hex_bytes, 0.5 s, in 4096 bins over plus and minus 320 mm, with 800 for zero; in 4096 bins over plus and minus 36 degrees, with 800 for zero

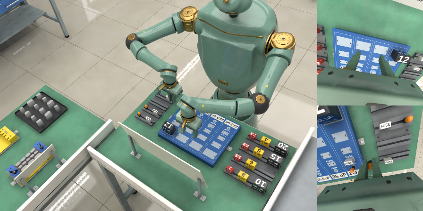R -77 1245 1074, 0 100 0, -79 0 62, 13. L -2 1206 830, -1 100 1, -79 -1 61, 54. Base. Camera 1333, -9 76 64, 99 12 0

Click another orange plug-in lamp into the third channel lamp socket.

77955D7CF800800800FFF82D49F87C800800800844800800800
